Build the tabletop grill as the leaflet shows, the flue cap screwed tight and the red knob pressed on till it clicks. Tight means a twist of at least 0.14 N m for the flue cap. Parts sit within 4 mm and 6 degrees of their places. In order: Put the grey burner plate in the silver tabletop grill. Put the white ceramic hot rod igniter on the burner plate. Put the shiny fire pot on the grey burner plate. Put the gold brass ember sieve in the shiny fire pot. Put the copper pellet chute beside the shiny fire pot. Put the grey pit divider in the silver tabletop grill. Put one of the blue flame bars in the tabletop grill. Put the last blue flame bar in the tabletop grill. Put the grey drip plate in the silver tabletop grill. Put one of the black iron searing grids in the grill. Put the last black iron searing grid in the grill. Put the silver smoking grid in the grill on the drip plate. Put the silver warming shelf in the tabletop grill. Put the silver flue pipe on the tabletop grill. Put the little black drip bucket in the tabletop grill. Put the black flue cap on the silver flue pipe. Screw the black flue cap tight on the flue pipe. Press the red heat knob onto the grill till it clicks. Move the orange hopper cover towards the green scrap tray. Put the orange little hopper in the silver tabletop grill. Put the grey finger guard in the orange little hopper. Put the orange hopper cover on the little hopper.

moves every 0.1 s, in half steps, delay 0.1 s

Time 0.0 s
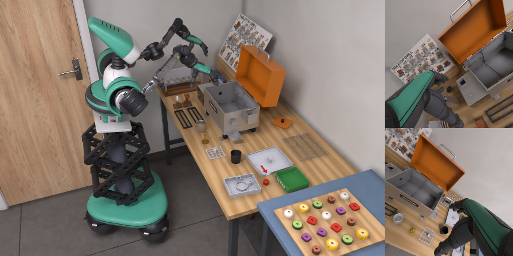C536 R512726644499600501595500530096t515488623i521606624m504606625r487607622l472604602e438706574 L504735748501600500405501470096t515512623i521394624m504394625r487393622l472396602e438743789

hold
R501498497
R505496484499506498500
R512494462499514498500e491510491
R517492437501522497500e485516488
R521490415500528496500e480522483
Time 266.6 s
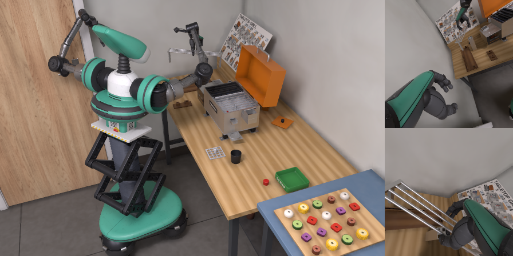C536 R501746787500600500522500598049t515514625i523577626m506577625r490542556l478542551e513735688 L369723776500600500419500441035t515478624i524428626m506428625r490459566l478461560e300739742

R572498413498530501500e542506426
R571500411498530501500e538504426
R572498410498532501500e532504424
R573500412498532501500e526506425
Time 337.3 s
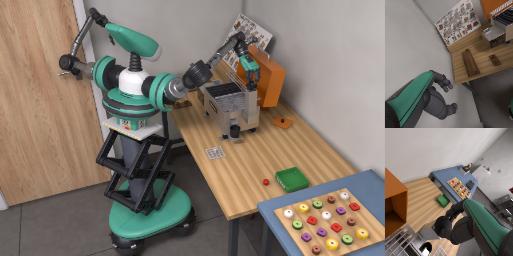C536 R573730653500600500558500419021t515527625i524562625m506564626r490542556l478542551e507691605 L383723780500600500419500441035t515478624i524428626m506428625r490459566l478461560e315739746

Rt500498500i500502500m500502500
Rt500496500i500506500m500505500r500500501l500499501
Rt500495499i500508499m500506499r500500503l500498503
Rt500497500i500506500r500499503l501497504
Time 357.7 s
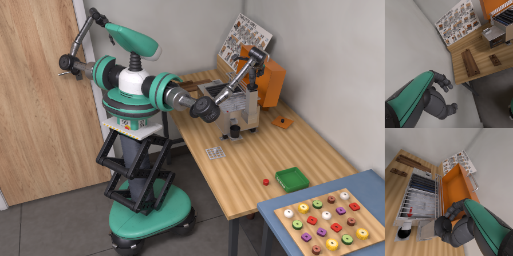C536 R573730653500600500515500599034t515522624i524571625m506571626r490540566l479539560e515728590 L383723780500600500419500441035t515478624i524428626m506428625r490459566l478461560e315739746

Rt500505500i500496501m500494500
hold
Rt500505500i500496500m500494499
Rt500504500i500494500m500494500
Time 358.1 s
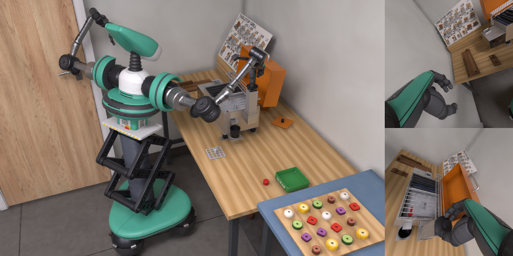C536 R573730653499600500515500599026t515526624i524568626m506566626r490540566l479539560e515728590 L383723780500600500419500441035t515478624i524428626m506428625r490459566l478461560e315739746

Rt500504500i500494500m500494500
Rt500499500i500495500m501500500
R499500498i499494500
Rt500502500i499498500m500497499
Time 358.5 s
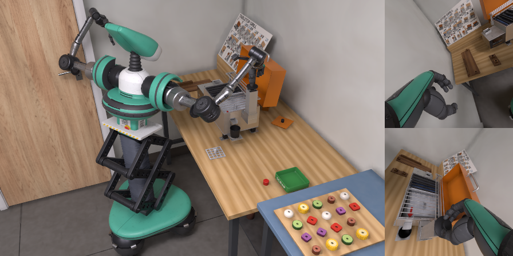C536 R573730653499600500515500599022t515527625i524563626m506564626r490540566l479539560e515728590 L383723780500600500419500441035t515478624i524428626m506428625r490459566l478461560e315739746

R499500498500520500500t500512498i499496499m499492498r500500499l500500499
R500500500500562500500t501519495i499494497m499490497r500500497l501500497
R500500500500596500500t502519494i499493497m500490496
R499500498500608500500t503520494i499492497m500489496r500500497l501501497
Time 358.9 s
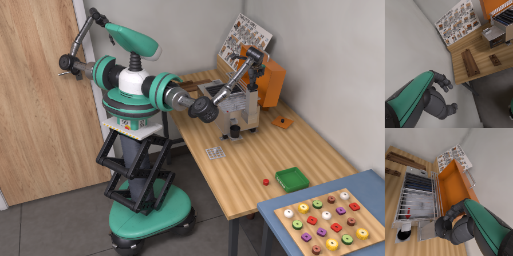C536 R573730653499600499533501594020t514527625i524560626m506564626r490540565l479539559e511726587 L383723780500600500419500441035t515478624i524428626m506428625r490459566l478461560e315739746

R500498500500610500500t503521493i498491497m500487495r500500497l501501497
R501498502500612500500t503523492i498490496m499486494
R499498503499612498500t503525492r500500497l500500498
R498498501499610498500i498490497r500500497l500500498
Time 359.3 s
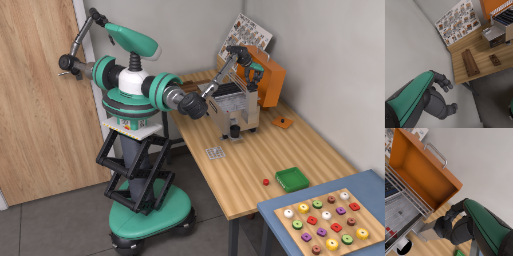C536 R573730653499600500590501543018t515528624i524560625m507564626r490540561l479540555e500716584 L383723780500600500419500441035t515478624i524428626m506428625r490459566l478461560e315739746

R499498503500610500500m499486494l500500498
R500498504500610500500
R502498504500610500500r500501498l500501499
R500498504500610500500
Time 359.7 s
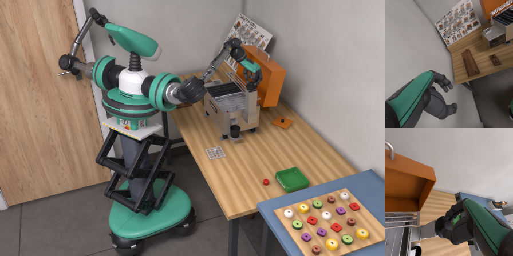C536 R573730653499600500594501466018t515529625i523560625m506564626r490540558l479540553e501700592 L383723780500600500419500441035t515478624i524428626m506428625r490459566l478461560e315739746

R499498503500590500500
R498498501500548500500r499501499l500501499
hold
Rt502518494i499493497m500488495r500502499l500501499
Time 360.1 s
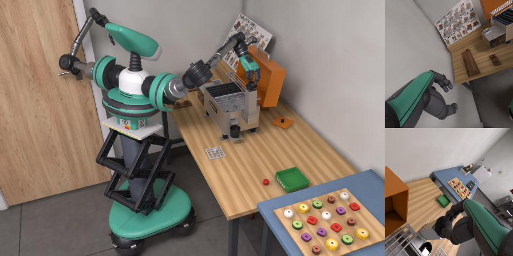C536 R573730653499600500558500418018t515529625i523560625m506564626r490541557l478541551e507691605 L383723780500600500419500441035t515478624i524428626m506428625r490459566l478461560e315739746

Rt502517495i499493498
Rr500502499
R499498503500500500500t501514496i499495498m500491496
Rt500506499i500498499m500496499r499500500
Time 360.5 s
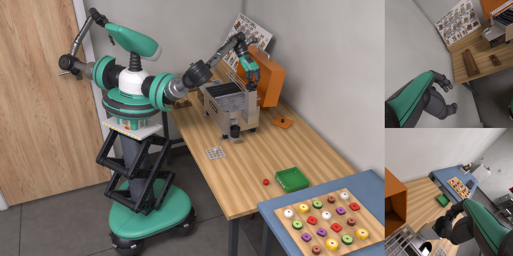C536 R573730653499600500558501418019t515528625i524560625m506563626r490543556l478542551e507691605 L383722780500600500419500441035t515478624i524428626m506428625r490459566l478461560e315739746

R500498500t500499500i500501500m500501500r500499500
Rt500499500i500501500
Rt500499500i500502500m500502500
Rt500498500i500502500m500502500
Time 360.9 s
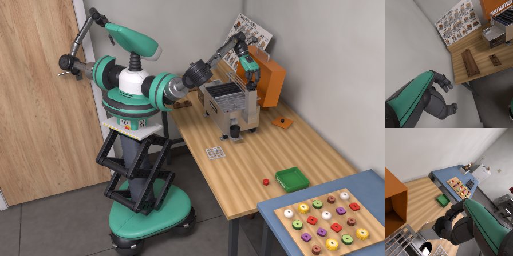C536 R573730653499600500558500418023t515526625i524562625m507565626r490542556l478542551e507691605 L383723780500600500419500441035t515478624i524428626m506428625r490459566l478461560e315739746

Rt500496500i500507500m500505500r500500501l500499501
Rt500495499i500509500m500506499r500499502l500498504
Rt500497499i500507500r500498506l500499503
Rt500499500m500502499r500499504l501499505
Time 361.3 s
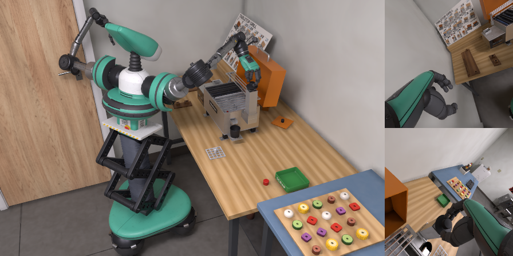C536 R573730653499600500558501418034t515522624i524570625m507571625r490541558l478540554e507691605 L383723780500600500419500441035t515478624i524428626m506428625r490459566l478461560e315739746

R500500500500496500500
R499500498500460500500t500501500r500500505l500500503
R500500496500420500500m500499500l500500502e473546435
R499500494500396500500
